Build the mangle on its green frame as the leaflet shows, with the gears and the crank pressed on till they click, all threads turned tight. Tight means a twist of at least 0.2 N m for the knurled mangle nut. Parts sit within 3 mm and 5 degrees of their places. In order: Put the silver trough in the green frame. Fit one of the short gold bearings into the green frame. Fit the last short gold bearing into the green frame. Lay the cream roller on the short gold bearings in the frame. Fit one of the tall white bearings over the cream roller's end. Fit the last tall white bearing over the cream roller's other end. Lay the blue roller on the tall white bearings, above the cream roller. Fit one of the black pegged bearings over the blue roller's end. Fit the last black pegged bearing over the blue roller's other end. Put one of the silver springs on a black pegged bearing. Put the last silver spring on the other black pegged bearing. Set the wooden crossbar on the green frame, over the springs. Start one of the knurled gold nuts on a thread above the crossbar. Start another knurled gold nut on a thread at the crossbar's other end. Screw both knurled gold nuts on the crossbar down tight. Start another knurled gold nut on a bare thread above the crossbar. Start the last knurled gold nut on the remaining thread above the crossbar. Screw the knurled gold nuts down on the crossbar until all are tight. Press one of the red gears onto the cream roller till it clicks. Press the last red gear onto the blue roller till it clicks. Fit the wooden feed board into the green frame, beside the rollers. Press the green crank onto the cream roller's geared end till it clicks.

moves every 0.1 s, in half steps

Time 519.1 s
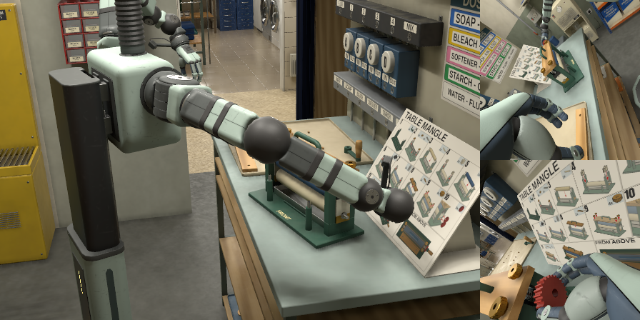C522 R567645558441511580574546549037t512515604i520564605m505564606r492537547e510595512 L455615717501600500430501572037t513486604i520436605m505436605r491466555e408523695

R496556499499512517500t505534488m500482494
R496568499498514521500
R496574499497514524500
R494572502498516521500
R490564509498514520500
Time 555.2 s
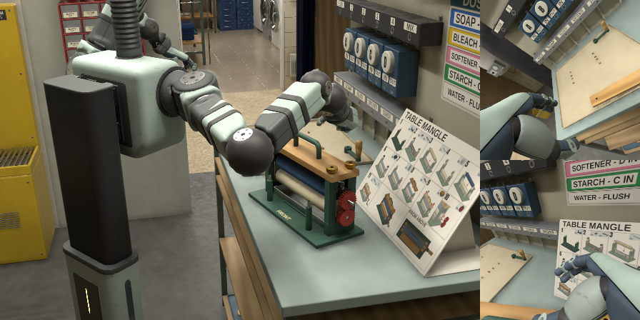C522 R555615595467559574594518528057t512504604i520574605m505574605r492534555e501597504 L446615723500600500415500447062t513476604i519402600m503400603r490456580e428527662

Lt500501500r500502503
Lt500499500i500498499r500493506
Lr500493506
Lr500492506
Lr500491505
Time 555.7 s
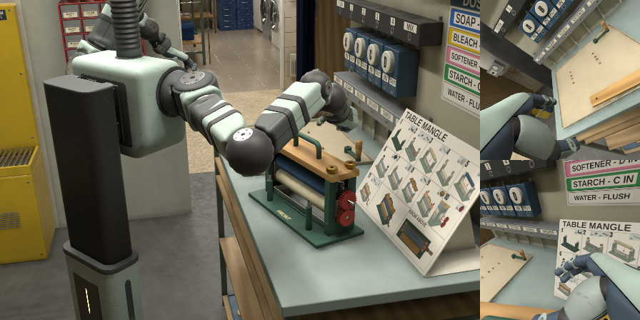C522 R555615595467559574594518528057t512504604i520574605m505574605r492534555e501597504 L446615723500600500415500447063t513476605i519400599m503400603r490451587e428527662

Lr500491505
Lr500490504
Lr500490503
Lr500490503
Lr500489502
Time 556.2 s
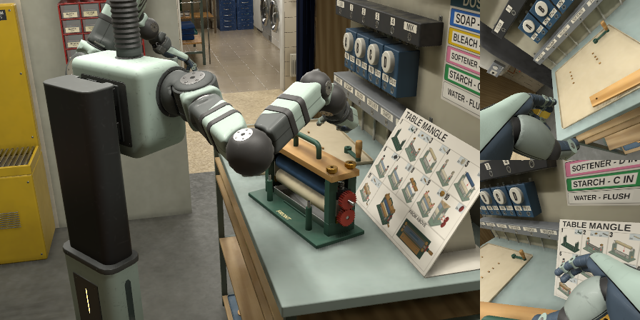C522 R555615595467559574594518528057t512504604i520574605m505574605r492534555e501597504 L446615723500600500415500447063t513476604i519400599m503400603r490437593e428527662

Lr500491502
Lr500493502
Lt500508500r500505503
Lt499500500r500501503
Lt500499500r499494501
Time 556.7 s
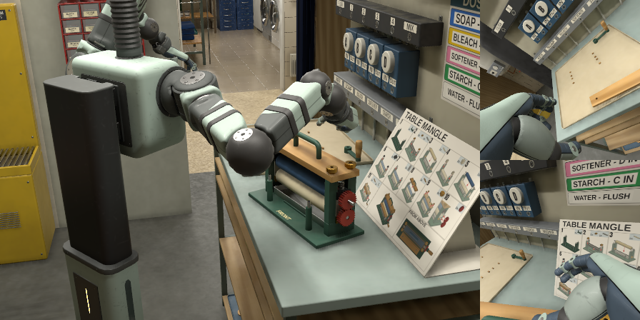C522 R555615595467559574594518528057t512504604i520574605m505574605r492534555e501597504 L446615723500600500415500447066t512479605i519400599m503400603r490431598e428527662

Lt500496500r499490501
Lr500491501
Lr500494501
Lr500495501
Lr500495501
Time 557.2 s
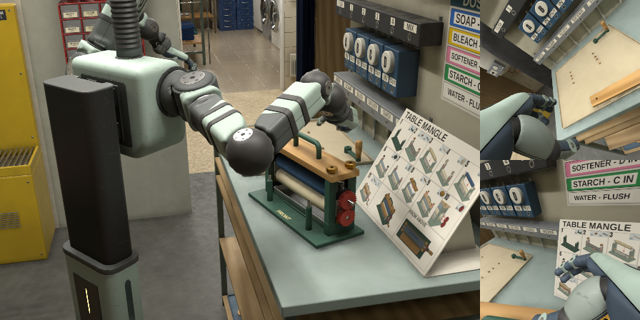C522 R555615595467559574594518528057t512504604i520574605m505574605r492534555e501597504 L446615723500600500415500447063t513476605i519400599m503400603r489418599e428527662

Lr500496501
Lr500496500
Lr500496500
Lr500496500
Lr500496500
L500504500
L513518500500504500500r500498500
L529536499500510500500r500498500e505510522
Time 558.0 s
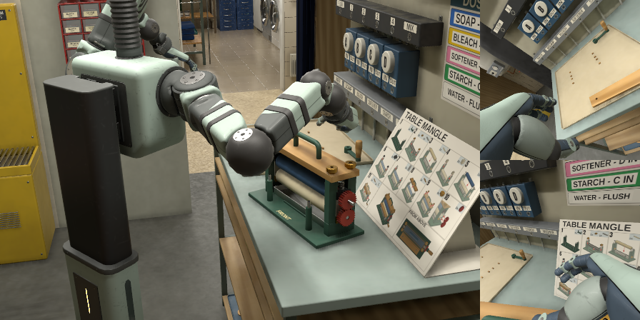C522 R555615595467559574594518528057t512504604i520574605m505574605r492534555e501597504 L447616723500600500415500448063t513476605i519400599m503400603r489409600e429528663

L549552502500514500500r500498500e506516534
L563566501500518500500r500498500e519530540
L569574500500520500500r500498500e519536547
L571574499502520499500r500498500e521542546
L571572499502518499500r499498500
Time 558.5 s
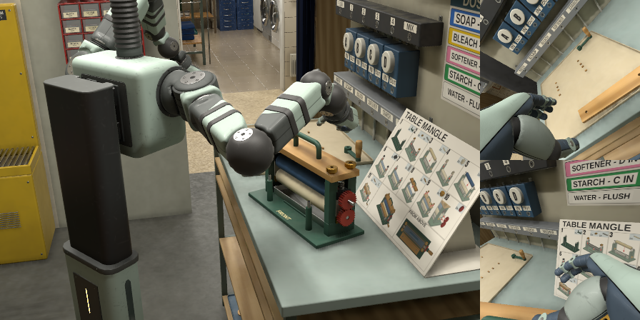C522 R555615595467559574594518528057t512504604i520574605m505574605r492534555e501597504 L464633723499600500407500463063t513476605i519400599m503400603r489406600e433536673

L571574499500518500500r499498500
L571574499499520498500r500497500
L571574499501520497500
L567572500502520499500r500497499
L563568499502518499500
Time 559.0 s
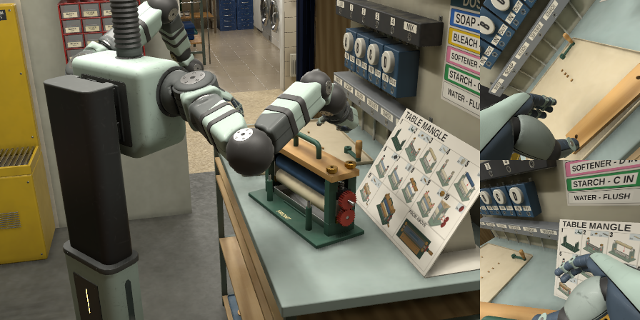C522 R555615595467559574594518528057t512504604i520574605m505574605r492534555e501597504 L483652724499600500402500480063t513476605i519400599m503400603r489402599e442553682

L550554499500514500500
L535538498499510498500
R496500499 L516518497
hold
L497500499
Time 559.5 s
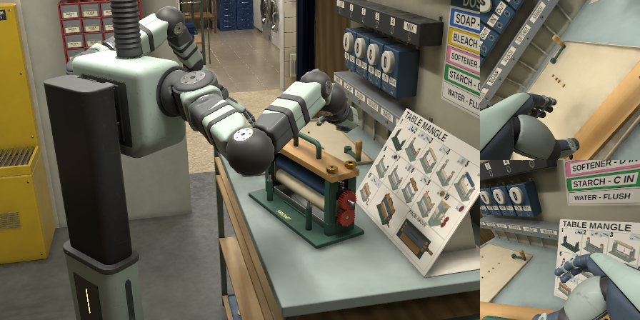C522 R555615595467559574594518528057t512504604i520574605m505574605r492534555e501597504 L492661723500600500401500488063t513476605i519400599m503400603r489401599e445562686

hold
L498504501
L499518496
L498538488
L498560482
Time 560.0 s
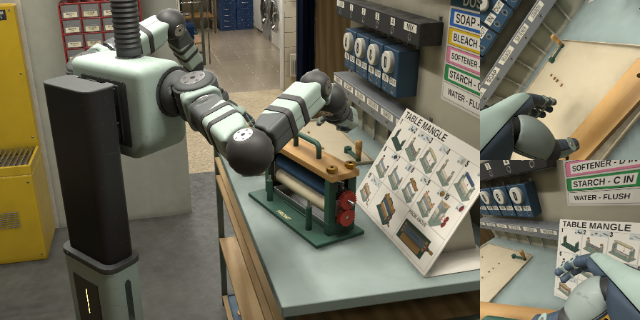C522 R555615595467559574594518528057t512504604i520574605m505574605r492534555e501597504 L492663723500600500401500488063t513476605i519400599m503400603r489401598e446564686

L498572482
L498570488498500501500
L498558494
L497542497
L496528499
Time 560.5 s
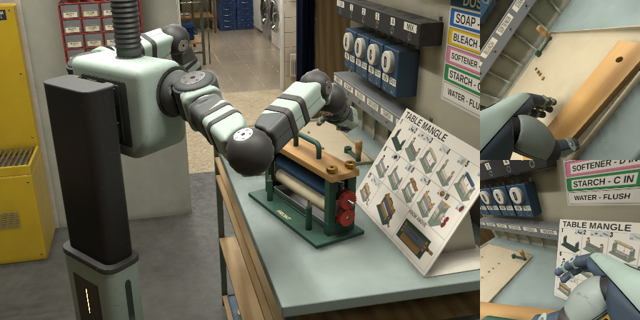C522 R555615595467559574594518528057t512504604i520574605m505574605r492534555e501597504 L492679720500600499401500488063t513476604i519400599m503400603r489401598e447576689

L496522499t499500500
L496522499t498500500
Lt496500500
hold
hold
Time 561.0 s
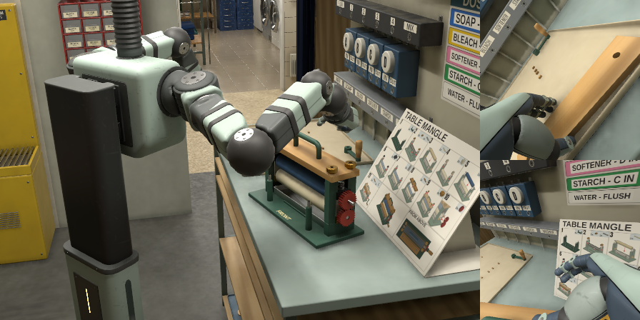C522 R555615595467559574594518528057t512504604i520574605m505574605r492534555e501597504 L493682719500600499401500488058t511471603i519400599m503400603r488401598e448578689

L494500500501500497500
L494500502
Lt500504501
Lt502504501
L494500502t503505501
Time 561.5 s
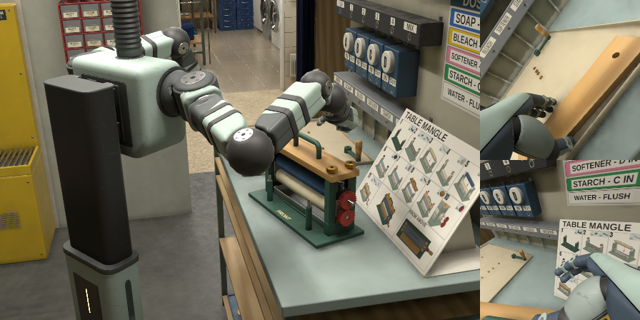C522 R555615595467559574594518528057t512504604i520574605m505574605r492534555e501597504 L492682719501600500401501488058t510471603i519400599m503400603r489401598e447578689

Lt503505501
Lt503503501i499506503m500507502r501507503
Lt502502501i499509504m500509502r501509503
Lt502490499i499508504m500509502r501508503
Lt501490499m500506501r500506501
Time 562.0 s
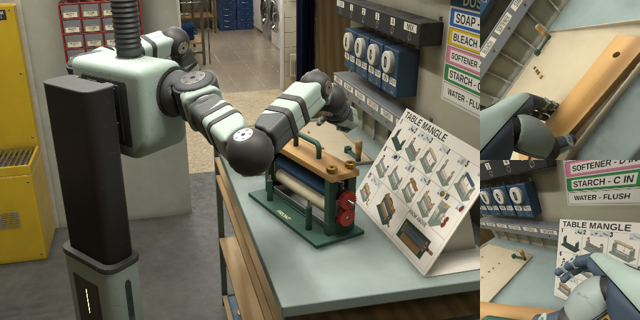C522 R555615595467559574594518528057t512504604i520574605m505574605r492534555e501597504 L492682720501600500401501488048t513469604i518408603m503409605r489409602e447578689

Lt499491498i501500500m500505500r500505501
Lt498492497m500506500r500505501
Li501503501m500506501r500508502
Li500505502r500509502
Lt498491497
hold
Lt499490497i500503501m500504500r501506501
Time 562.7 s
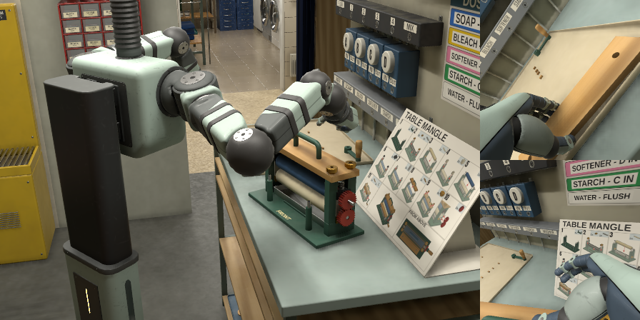C522 R555615595467559574594518528057t512504604i520574605m505574605r492534555e501597504 L492682720501600500401501488046t511470604i518410604m503411605r489412602e447577689

hold
hold
L496484501
L496462499
L499438498
L497420499
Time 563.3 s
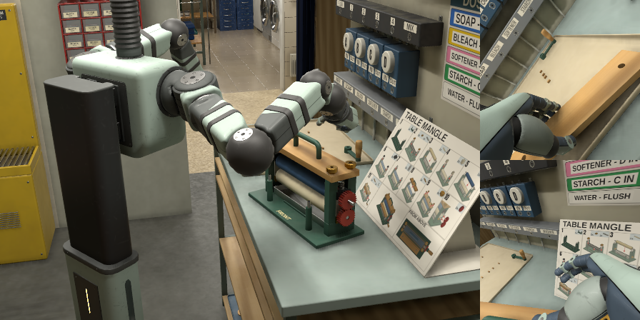C522 R555615595467559574594518528057t512504604i520574605m505574605r492534555e501597504 L492672720501600500401501488046t511470605i518412605m503411605r489412602e447571688

L484408501500496500500
L467404502500488500500t502490497
L446412502500482500500i500499500e466410477
L432420504500476500500e458416480
L424426505500474500500
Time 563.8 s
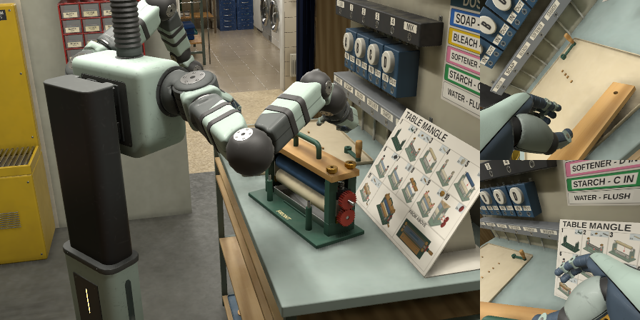C522 R555615595467559574594518528057t512504604i520574605m505574605r492534555e501597504 L480649721501600501404501473035t513461602i518413605m503414605r490417603e440549681

L422428505500474500500m500501500
L422428505498474501500
L424428505498474501500
L424428505500474500500
L423428507500472500500
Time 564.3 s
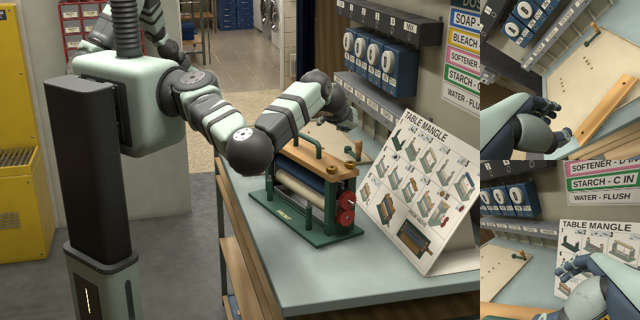C522 R555615595467559574594518528057t512504604i520574605m505574605r492534555e501597504 L460629722501600501413501450034t513460602i518413605m503415605r490417603e428531671

L425430507500474500500
L430436505500476500500
L442448503498480501500
L459464502498486501500
L478482503
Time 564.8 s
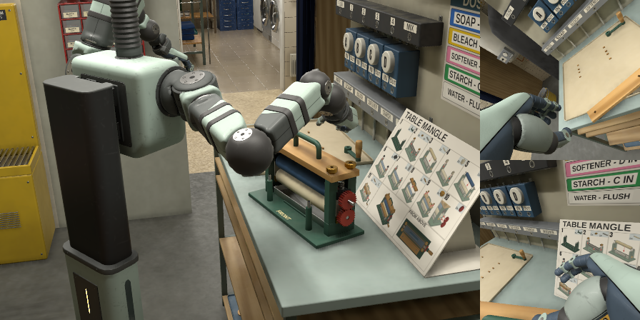C522 R554615595467559574594518528057t512504604i520574605m505574605r492534555e501597504 L445615723501600500424501436034t513460602i518413605m503415605r490417603e418522660

L492496502501498502500
hold
hold
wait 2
Lt500511502i500494498m500491498r499491498
hold
